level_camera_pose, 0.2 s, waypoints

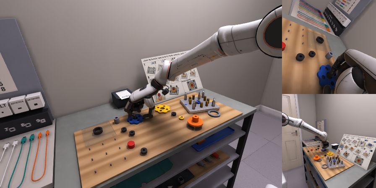R -40 438 652, -8 100 2, -99 -8 14, 17, tips 24 40 154, 24 94 157, 9 62 106, -14 57 94, -30 55 85. Base. Camera 1257, -3 42 91, 100 8 0
R490610413492600502401492514017t500500500i500500500m500500500r500500500l500500500 B500500500

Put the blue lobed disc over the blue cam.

R490612413492600502401492514017t500499500
